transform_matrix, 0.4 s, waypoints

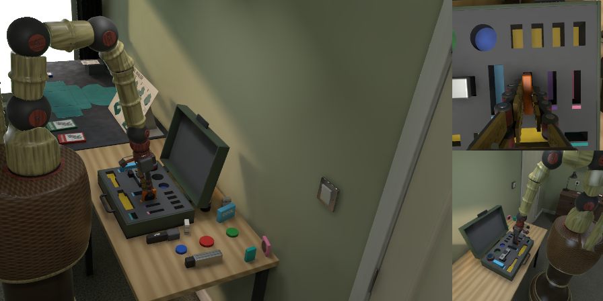R 473 54 114, 18 -2 -98, -11 -99 0, 12. Base. Camera -272 -1371 1209, 54 69 -48, 82 -57 10
matrix: 0.978 -0.113 0.177 0.473 -0.111 -0.994 -0.022 0.054 0.178 0.002 -0.984 0.114; gripper: 0.012
base: 0.000 0.000 0.000

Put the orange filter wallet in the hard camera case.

matrix: 0.978 -0.113 0.178 0.473 -0.110 -0.994 -0.022 0.053 0.179 0.002 -0.984 0.103; gripper: 0.007
